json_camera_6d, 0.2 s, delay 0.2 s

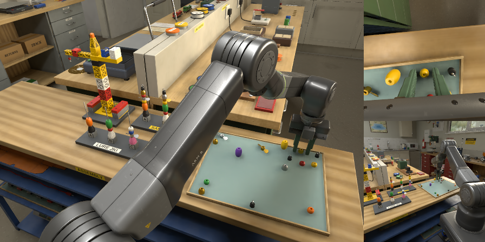R 405 96 887, 3 82 58, 92 21 -34, 29. Base. Camera 624, -3 -82 -58
{"arm": {"position": [0.405, 0.096, 0.887], "rotation": [0.396, -0.540, 0.743, 0.918, 0.210, -0.336], "gripper": 0.029}, "base": [0.000, 0.000, 0.000]}

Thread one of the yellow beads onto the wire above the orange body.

{"arm": {"position": [0.405, 0.096, 0.887], "rotation": [0.396, -0.538, 0.744, 0.918, 0.211, -0.335], "gripper": 0.010}, "base": [0.000, 0.000, 0.000]}
